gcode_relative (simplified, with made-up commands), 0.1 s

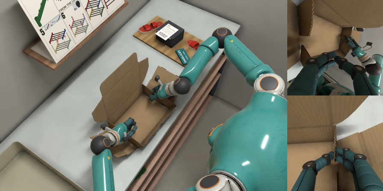R 529 -121 52, 62 -2 -78, -5 -100 -2, 0, tips 0 -8 145, 12 8 146, -12 8 146. L 483 107 127, -1 -81 -59, 5 -58 81, 0, tips 0 6 146, 12 -5 147, -12 -8 147. Base. Camera 121 565 1195, 32 -47 -82, -83 -56 0

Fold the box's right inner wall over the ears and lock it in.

T1 G91 G1 X0.0 Y0.0 Z0.0 A0.0 B0.0 C0.0 S0.3
T2 G91 G1 X-0.2 Y3.4 Z0.7 A-0.8 B-1.4 C-0.7 S0.0
T2 M100 (thumb) 0.0 -10.9 -5.9
T2 M100 (index) 0.0 8.4 -3.7
T2 M100 (middle) 0.0 8.4 -4.0
